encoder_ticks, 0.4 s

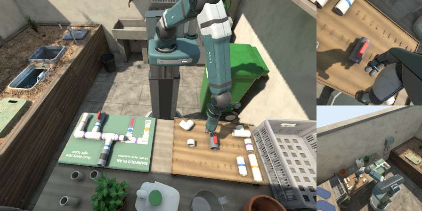R joints -24 46 103 32 43, 476 221 1051, -57 20 -79, 75 -27 -61, 46, tips 15 16 124, 24 78 125, 7 77 125. Torso joints 877. Base. Camera 877 -55 1732, -61 0 -79, 2 100 -2
1777,2572,3217,2409,2541,46,15,16,124,24,78,125,7,77,125,877,0,0,2048

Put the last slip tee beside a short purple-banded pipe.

1662,2682,2973,2536,2541,46,15,17,125,24,78,125,7,77,125,877,0,0,2048
